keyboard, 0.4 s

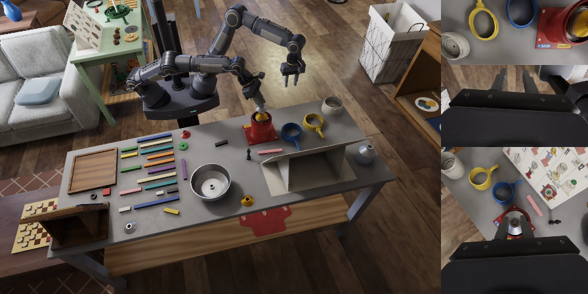R 126 920 983, 49 84 -23, -39 -3 -92, 25. L 286 918 1114, 0 100 0, -99 0 -11, 36. Base. Camera 1151, -6 78 62, 100 8 0

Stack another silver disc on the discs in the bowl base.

R> f36 x25
